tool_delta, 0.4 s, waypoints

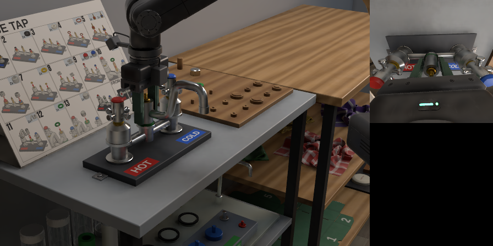R -77 461 1102, 0 100 0, 51 0 86, 41. Base. Camera 546, 1 40 92, 100 -1 0

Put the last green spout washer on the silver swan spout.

R504517388 B500500500
